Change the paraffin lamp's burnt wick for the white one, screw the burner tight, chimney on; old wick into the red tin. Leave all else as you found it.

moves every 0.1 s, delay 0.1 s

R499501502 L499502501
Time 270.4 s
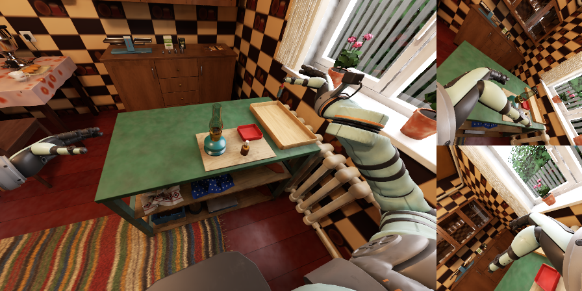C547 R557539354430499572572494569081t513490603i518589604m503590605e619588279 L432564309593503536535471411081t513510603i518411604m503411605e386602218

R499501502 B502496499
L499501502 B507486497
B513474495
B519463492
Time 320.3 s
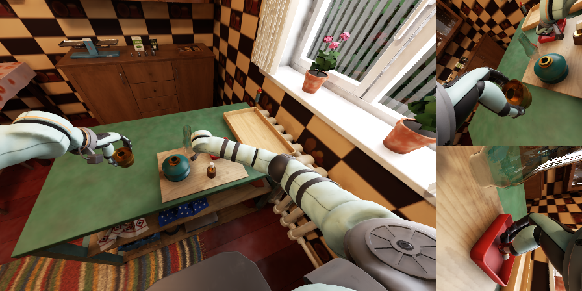C548 R505638371551585514472501596014t513525605i518552606m503552605e555594312 L429597324500600500482500402051t512493605i518429605m503430605e375544245

Rt500498500i500502500m500503500
Rt500495499i500507499m500506500
Rt500493499i500509499m500508500
Rm500506500
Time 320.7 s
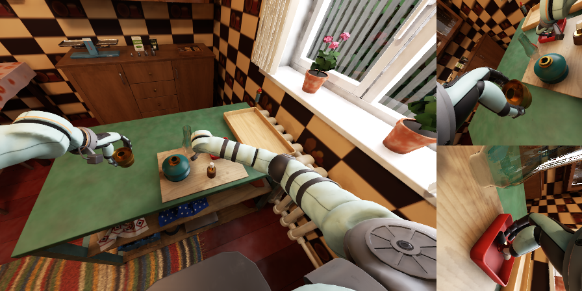C548 R505638371551585514472501596022t512522605i518556606m503557605e555594312 L429597324500600500482500402051t512493605i518429605m503430605e375544245

Ri500504500
hold
R498498500
R498489500
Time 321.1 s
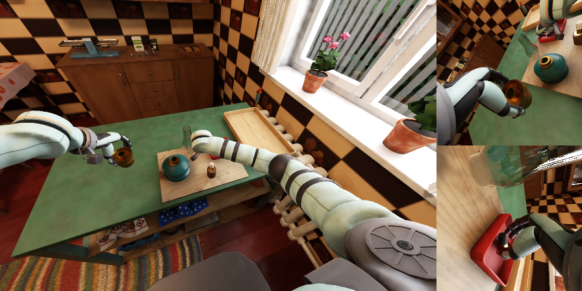C548 R505637371551585514472501596031t512517604i518562605m503561605e555594312 L429597324500600500482500402051t512493605i518429605m503430605e375544245

R499480500
R499471499500501502500
R499469496500502506500
R501479490499503511500e520501499
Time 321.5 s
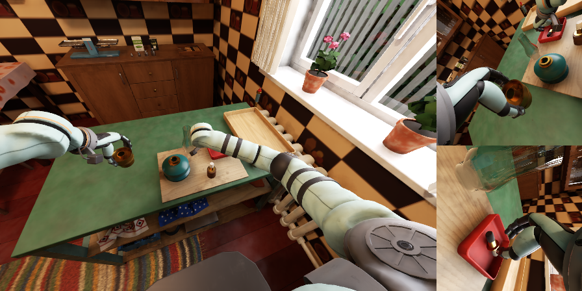C548 R505627370548586514472500596032t512517604i518562605m503561605e556593313 L429597324500600500482500402051t512493605i518429605m503430605e375544245

R503490486498504515500
R502495485498505517500
R502496484498505518500
R503496484498505518500
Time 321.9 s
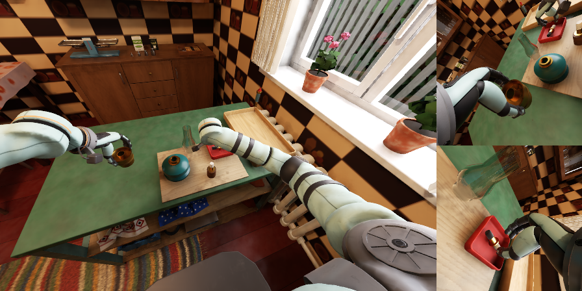C548 R505623364528596510479496598032t512517604i518562605m503561605e564595311 L429597324500600500481500402051t512493605i518429605m503430605e375544245

R503496484498505517500 Lm500505500
R502497484498505517500
R502497484498505518500
R502497484498505518500
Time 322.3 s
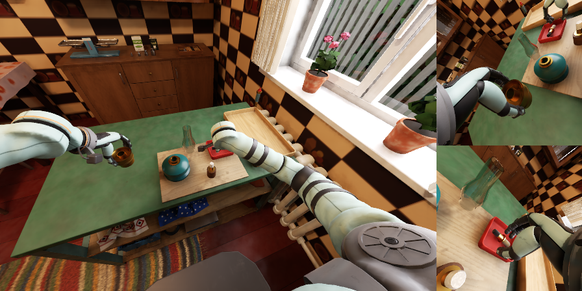C548 R506621355498600507489493599032t512517604i518562605m503561605e575601304 L429597324500600500482500402051t512493605i518429605m503430606e375544245

R502497484498505517500
R503498484498505517500e527507480
R503498484498504518500
R502498484498504518500
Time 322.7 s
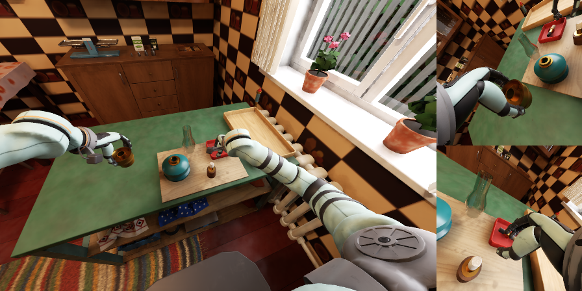C548 R507619349475597505497494600032t512517604i518562605m503561605e581604298 L429597324500600500482500402051t512493605i518429605m503430606e375544245

R502498484498505518500
R502498483498505518500
R502498483498504517500
R501500484498504516500
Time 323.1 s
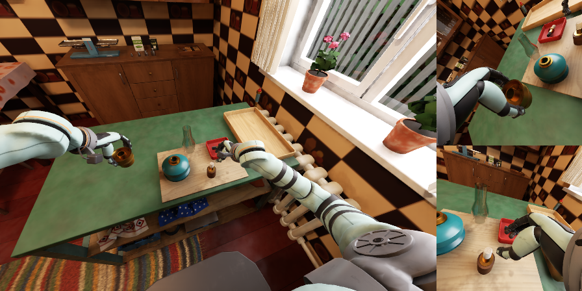C548 R508618341449586506505496600032t512517604i518562605m503561605e589609288 L429597324500600500482500402051t512493605i518429605m503430606e375544245

R501503487498504514500
R500507492499503510500
R499509495500501506500
R499508498
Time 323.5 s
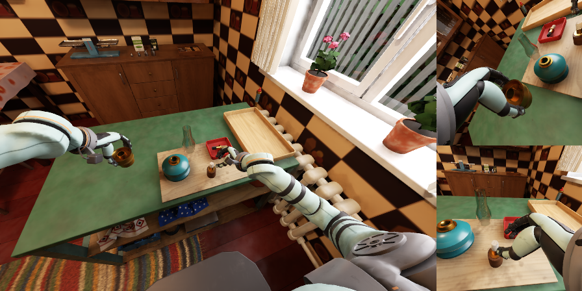C548 R508619336435575507510500599032t512517604i518562605m503561605e592613277 L429597324500600500482500402051t512493605i518429605m503430606e375545245

R499504500500500501500
hold
hold
R493507501499501500500
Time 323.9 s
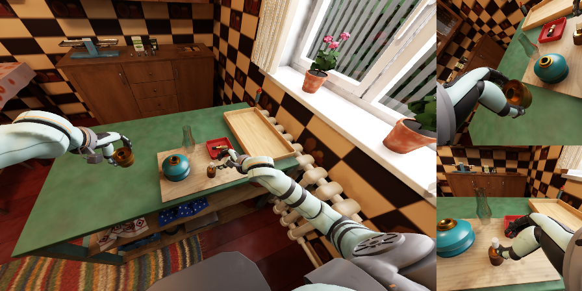C548 R508620336433574507510499599032t512517604i518562605m503561605e593614274 L429597324500600500482500402051t512493605i518429605m503430606e375545245

R487514502t500502500i500497500m500497500
R485515502t500505500i500495500m500495500
R487514501i500495500
R492509501i500495500m500495500
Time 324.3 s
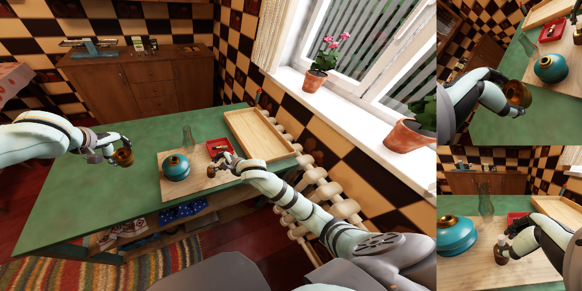C548 R503626336433574507511500599025t513520604i518558605m503558605e589616273 L429597324500600500482500402051t512493605i518429605m503430606e375545245

Rt500503500i500495500m500495500
Rt500503500i500495500m500495500
Rt500503500i500494500m500495500
Rt500503500i500494500m500495500
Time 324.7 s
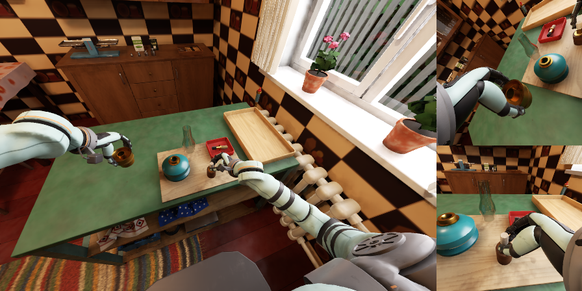C548 R502627336433574507511500599016t513524604i518552606m503552605e588617273 L429597324500600500482500402051t512493605i518429605m503430606e375544245

Rt500503500i500494500m500495500
Rt500499500i500500499m500497500
Rt500504499i499496498m500499499
Rt501509498i499494498m501499499
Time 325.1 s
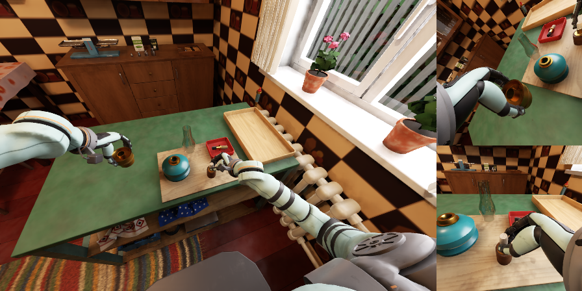C548 R502627336433574507511500599013t513523604i518550605m503549606e588617273 L429597324500600500482500402051t512493605i518429605m503430606e375545245

Rt501512497i499492498m501498499
Rm500497498
Rt501511497i499491497m500496498
R498499501
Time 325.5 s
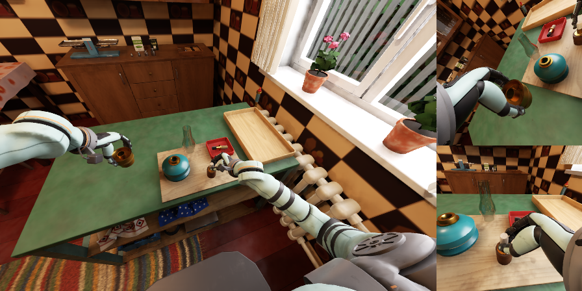C548 R502627336433574507511500599011t513525604i518549606m503549605e588617273 L429597324500600500482500402051t512493605i518429605m503430606e375545245

R498492501
R499483500
R498474500e504493511
R496467501e501492517
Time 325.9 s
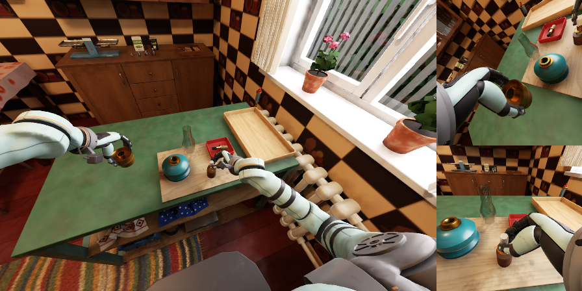C548 R502620336433574507511500599011t512525604i517549606m503549605e587616276 L429597324500600500482500402051t512493605i518429605m503430606e375544245

R486467502e489495520
R474471504499501500500e475497523
R462478505
R453485505500501500500
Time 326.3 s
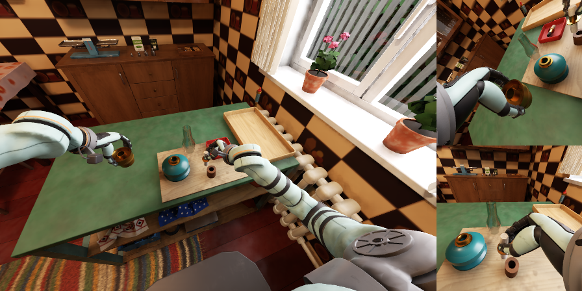C548 R495609337433574507512501599011t512525604i517549606m503549605e580615284 L429597324500600500482500402051t512493605i518429605m503430606e375545245

R451487506
R451488506500501500500
R454490505e462493513
R460494504500501500500e470492510
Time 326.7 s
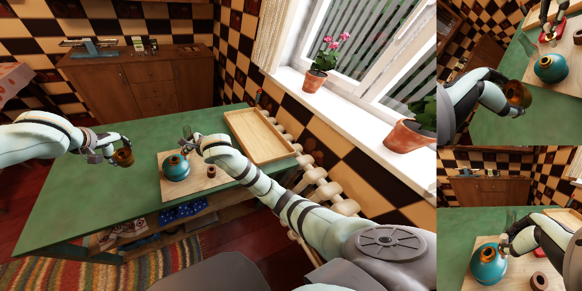C548 R474603340434574508513501599011t512525604i517549606m503549605e558614293 L429597324500600500482500402051t512493605i518429605m503430606e375545245

R472500504
R484506503
R492506501
R496503501
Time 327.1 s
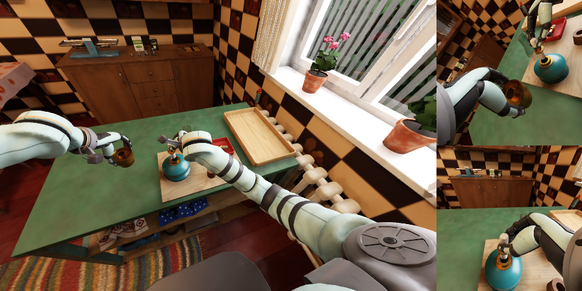C548 R464603341434575508514501599011t512525604i517549606m503549605e548612296 L429597324500600500482500402051t512493605i518429605m503430606e375544245

hold
hold
R499501501
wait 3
R499509501500501499500m500498500
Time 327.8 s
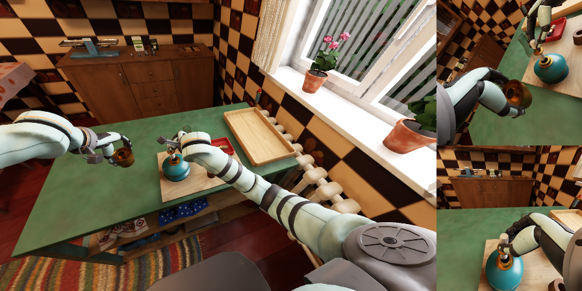C548 R463604341434574509514501599011t512525604i517549606m503549605e548612296 L429597324500600500482500402051t512493605i518429605m503430606e375544245

R499517501500501498500
R499522501
R499524501
R499521501e515503497
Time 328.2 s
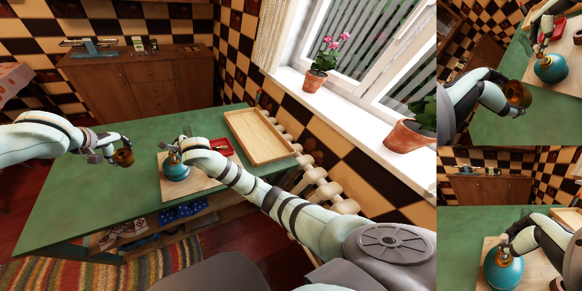C548 R464610341435575509515501599011t512525604i517549606m503549606e549613294 L429597324500600500482500402051t512493605i518429605m503430606e375544245

R499516501
R499509501
hold
hold
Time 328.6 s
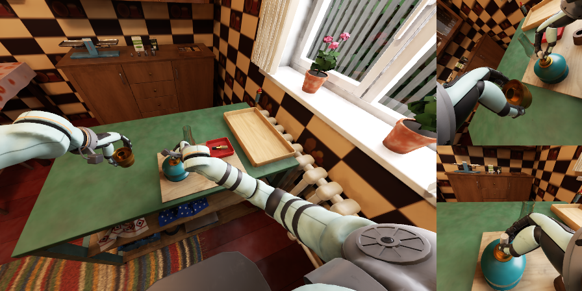C548 R464617341435575509515501599011t512525604i517549606m503549606e552614293 L429597324500600500482500402051t512493605i518429605m503430606e375545245

hold
Rt501506499i500496499
Rt500501500i500499500m500499500
Rt500499500i500501500m500501500
Rt500498500i500502500m500502500
Rt500498500i500502500m500503500
Rt500497500i500503500m500504500
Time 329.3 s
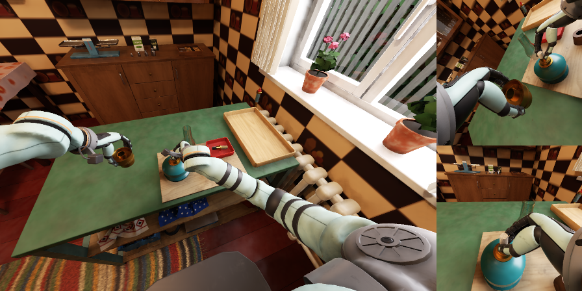C548 R464617341435575509515501599015t512523605i517551606m503550606e552614293 L429597324500600500482500402051t512493605i518429605m503430606e375545245

R498501500t500492500i500510500m500511500
Rt500488500i500515499m500512500
Rt500484500i500518499m500516500
Rt500482500i500518500m500518500
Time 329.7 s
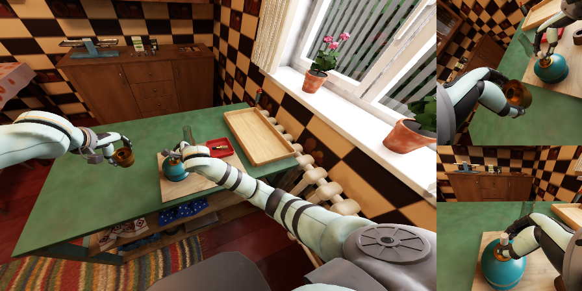C548 R464617341435575509515501599036t512514605i517563606m503561606e552614293 L429597324500600500482500402051t512493605i518429605m503430606e375545245

Rt501484500i500517499m500519499
Rt501485499i500516499m500519500
Rt500489498i500512498m500514499
hold
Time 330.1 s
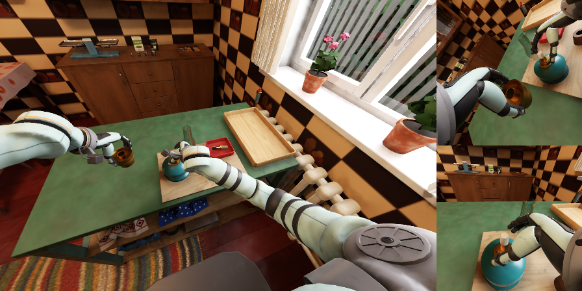C548 R464617341435575509515501599074t513495605i518583605m503582606e552614293 L429597324500600500482500402051t512493605i518429605m503430606e375545245

hold
Rt500499500i500501500
hold
hold
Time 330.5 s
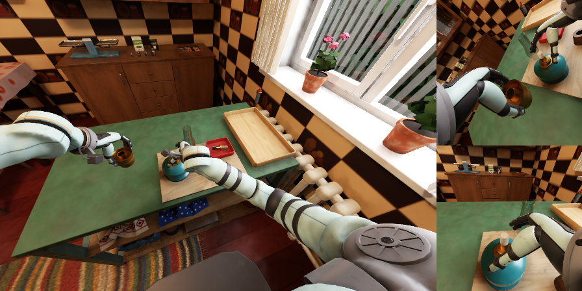C548 R464617341435575509515501599081t513489603i518590604m503590605e552614293 L429597324500600500482500402051t512493605i518429605m503430606e375545245

hold
hold
R499502501501501501500
R499503500502502503500
R500505500503504504500
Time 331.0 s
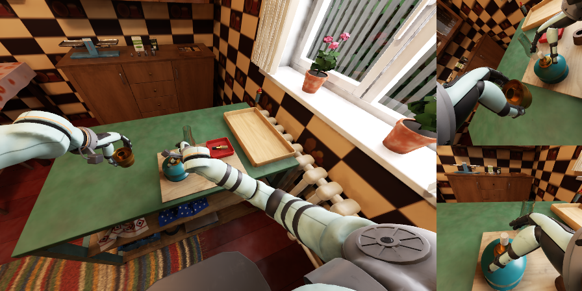C548 R464617341434574511516500599081t513489603i518589604m503590605e552614293 L429597324500600500482500402051t512493605i518429605m503430606e375545245

R500506499503505506500
R499506499504505507500
R499507499504505507500
R499507499504505507500 L503501503
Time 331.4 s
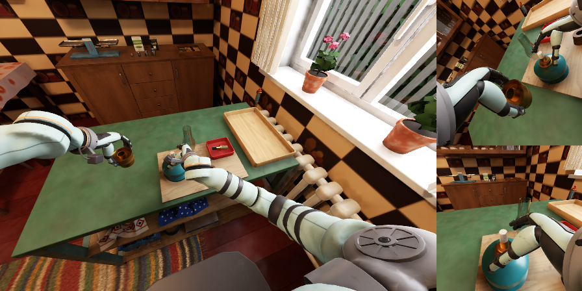C548 R464620341428566520524496597081t513489603i518589604m503590605e555618288 L429597324500600500482500402051t512493605i518429605m503430606e375545246

R499507499504505506500 L510502507
R499507499504506506500 L519503512
R500507500504506507500 L528504517499501499500
R500507500504505507500 L536505520
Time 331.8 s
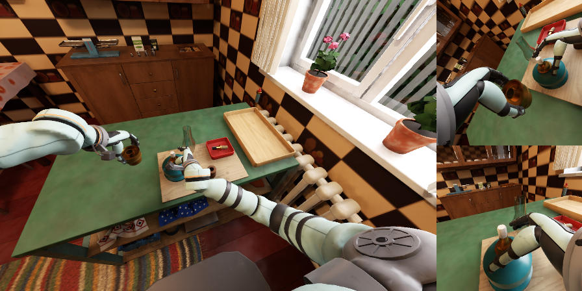C548 R464622341424558529531493595081t513489603i518589604m503590605e555620284 L436598328500600500481500402051t512493605i518429605m503430606e378546250

R499507499504505507500 L541505522
R499507499504505507500e506505489 L541505522
R499507499504505507500e505505490 L537505521500500499500
R499507499504505506500e504505489 L530504517
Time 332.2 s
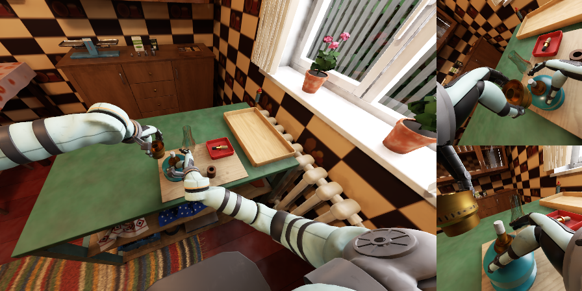C548 R464624340421548538539491592081t513489603i518589604m503590605e555623279 L454600337501600498481499402051t512493605i518429605m503430606e389548265

R498505499503504505500 L520503512
R498503499502503503500 L511501507
R499502500 L504501503
L501501502
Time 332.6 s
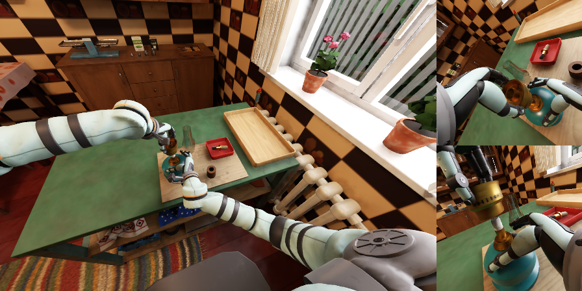C548 R464626340420541544545490589081t513489603i518589604m503590605e554624275 L462601341502600498481499402051t512493605i518429605m503430606e397550272

R499501501
hold
hold
L498500500
R499504501 L498502500500500501500
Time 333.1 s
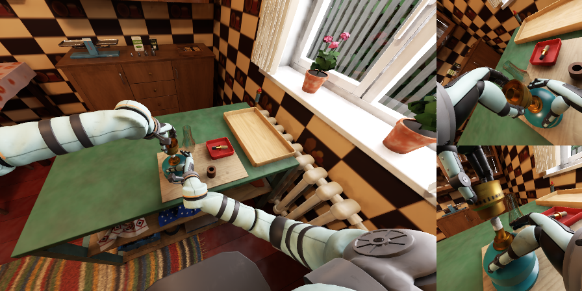C548 R464626340420541544545490589081t513489603i518589604m503590605e554624275 L462601341502600499481499402051t512493605i518429605m503430606e397550272

R499510501501500501500 L499505500501500503500
R499514501 L499510500501500503500e507499505
R499514500 L499518500e506505504
R499511500m500499501 L499523500e506511504
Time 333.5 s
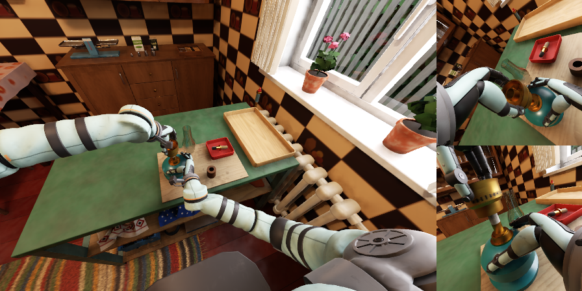C548 R464630340420540545545490589081t516488603i518589604m504591604e555624274 L462604341498600500481499402051t512493605i518429605m503430606e398551273

Rt496502501 L499525501
R498505501499500499500t494503501m498495502 L498521502
Rt492504501m497494502 L498516501
R499504501t491505501m497492502 L499510501500512500500
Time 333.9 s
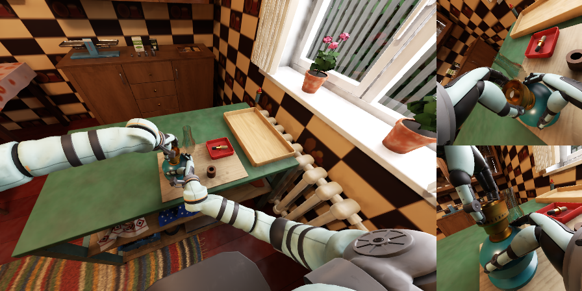C548 R464631340420540545545490589081t518486602i518589604m506594604e555625274 L462614341498600500481499402051t512493605i518429605m503430606e399556274

Rt490506501 L499505501499533500500
Rm496491501 L499502500498547499500
Rt489507501m496490501 L499501501499551499500
Rt489508502m496489502 L500501501499552499500
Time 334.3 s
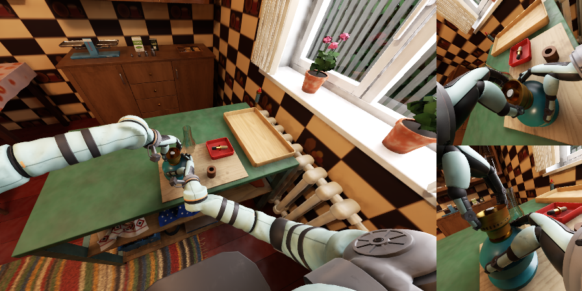C547 R464631340420540545545490589081t517486602i518589604m505594604e555625274 L462616341498600499435498424051t512492605i517428605m503429606e397558272

Rt488509502m496489502 L500501501499552499500
R499505501t488510502m496488502 L501501501499552499500t501492500i501507500m500503500
Rt488511502m496487502 L501501501499552499500t500499500i500499500m500500501
Rt488511502 L500501500499540499500t500501500m500499500
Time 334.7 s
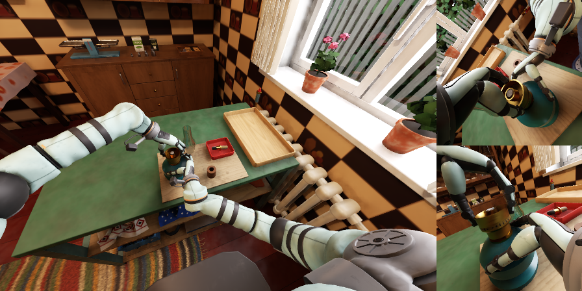C547 R464631340420540545545490589081t515486602i518589604m504594604e555625274 L463616341498600500400498502053t511494605i518428605m502429606e411567279

Rt487512502m496486502 L499501499499519498500i500498500m500498500
Rm496485502 L498501500499492499500t501500500i500497500m500497499
Rt487513502m496484502 L498501501500465500500t500501500i500496500m500496500
Rt486514502 L497501501500450500500t501506500i500494500m500494500e457491479
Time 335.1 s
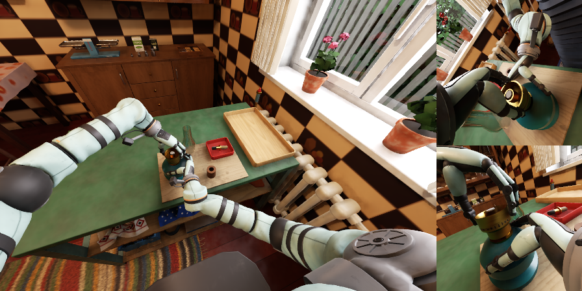C548 R464630340420540545545490589081t515486602i518589604m504593604e554625274 L462616341499600500400499503057t511496604i518425605m502426606e413567280

Rm496483502 L498500501500445500500i500496500m501495500
Rt486515502m496482502 L499501501500446500500t501504500
Rm497481502 L499501501500448499500t501501500
Rt486516502m497480502 L499500501500450499500
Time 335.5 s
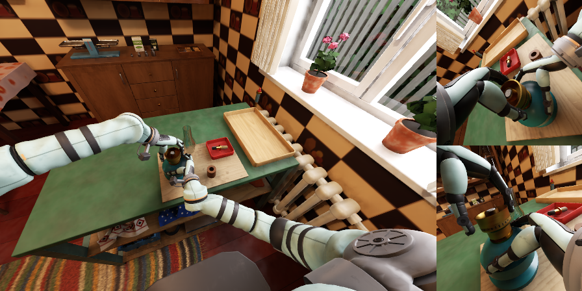C547 R464630341420540545545490589081t514487602i518589604m503593604e555625275 L463616341499600498436498423068t512501605i518421605m503421606e397557273

L499500502501449499500
Rt485517502m497479502 L499500502501447500500
L499500503501446501500
Rt485518502m497478502 L499500503501445501500
